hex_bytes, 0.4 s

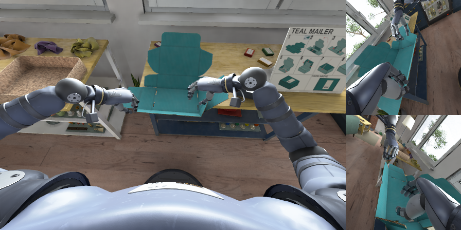R 102 434 343, -26 96 7, -86 -26 44, 36, tips 15 21 124, 21 72 125, 4 72 125, -12 73 122, -27 75 109. L -176 454 300, 9 99 7, -86 12 -49, 4, tips 15 -37 125, 21 -55 126, 4 -56 126, -13 -56 122, -28 -58 109. Base. Head 3 59. Camera 1288, 0 85 52, 100 0 0

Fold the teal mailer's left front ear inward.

6879D2A43A8E85E6E59ED80080080080080080080080080080080080080080080088CA1B8BDA037F9650FFF8077A77E280183D7E98008287EF800820801800827800800800800800800
